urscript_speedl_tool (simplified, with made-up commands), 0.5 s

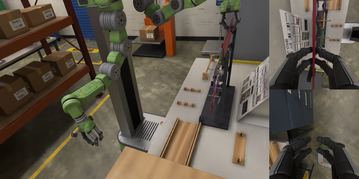R -339 757 673, 23 97 -12, -85 26 45, 14, tips 18 -15 147, 18 15 147, -18 15 146, -18 -15 146. L 450 395 1020, 8 99 -6, -88 10 47, 0, tips 19 7 146, 18 -9 146, -18 -8 146, -18 7 145. Base. Camera 863, -10 56 82, 99 17 0

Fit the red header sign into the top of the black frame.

right: speedl(in_tool([0.000, 0.000, 0.000, 0.00, 0.00, 0.00]), a=5)
right: rq_move(226)
right: set_thumb([0.000, 0.000, 0.000])
right: set_index([0.000, 0.000, 0.000])
right: set_middle([0.000, 0.000, 0.000])
right: set_ring([0.000, 0.000, 0.000])
left: speedl(in_tool([0.001, -0.003, 0.022, -0.12, -0.01, 0.00]), a=5)
left: rq_move(254)
left: set_thumb([0.000, 0.000, 0.000])
left: set_index([0.000, 0.000, 0.000])
left: set_middle([0.000, 0.000, 0.000])
left: set_ring([0.000, 0.000, 0.000])
set_base([0.000, 0.000, 0.000])
